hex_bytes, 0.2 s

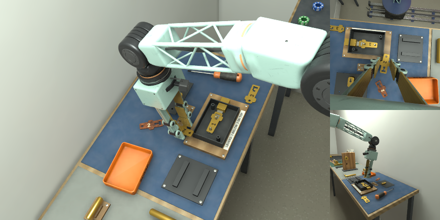R -66 917 571, 21 97 -11, -50 1 -86, 38. Camera 990, -11 82 57, 99 13 0

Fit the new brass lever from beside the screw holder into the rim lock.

84F7B67BC7CB7DE97DD60
